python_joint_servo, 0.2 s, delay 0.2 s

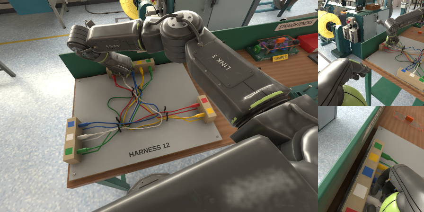R joints 92 0 -104 58 -102 103 -18, 574 -57 39, 23 7 -97, -19 -98 -12, 8, tips 13 30 105, 18 62 108, 7 44 65, -10 42 58, -22 41 52. L joints -34 109 31 61 160 -96 -41, 397 457 257, -34 -51 -79, -77 64 -8, 96, tips 15 12 123, 21 -106 124, 4 -106 125, -13 -107 122, -28 -104 102. Torso joints 409. Base. Head -23 57. Camera 89 -23 485, 50 -22 -84, -39 -92 0
right.servo_j([1.602, -0.001, -1.818, 1.007, -1.776, 1.805, -0.317])
right.gripper.move(0.008)
right.move_thumb(0.013, 0.030, 0.105)
right.move_index(0.018, 0.062, 0.108)
right.move_middle(0.007, 0.044, 0.065)
right.move_ring(-0.010, 0.042, 0.058)
right.move_little(-0.022, 0.041, 0.052)
left.servo_j([-0.589, 1.900, 0.546, 1.061, 2.788, -1.680, -0.723])
left.gripper.move(0.096)
left.move_thumb(0.015, 0.012, 0.123)
left.move_index(0.021, -0.106, 0.124)
left.move_middle(0.004, -0.106, 0.125)
left.move_ring(-0.013, -0.107, 0.122)
left.move_little(-0.028, -0.104, 0.102)
torso.move(0.409)
base.move(0.000, 0.000, 0.000)
head.move(-0.398, 0.989)

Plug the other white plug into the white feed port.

right.servo_j([1.783, 0.133, -1.868, 1.213, -1.572, 1.874, -0.202])
right.gripper.move(0.011)
right.move_thumb(0.017, 0.028, 0.106)
right.move_index(0.017, 0.065, 0.108)
right.move_middle(0.006, 0.044, 0.073)
right.move_ring(-0.010, 0.041, 0.064)
right.move_little(-0.021, 0.040, 0.057)
left.servo_j([-0.585, 1.895, 0.545, 1.062, 2.784, -1.681, -0.723])
base.move(0.000, 0.000, -0.001)
head.move(-0.397, 0.988)
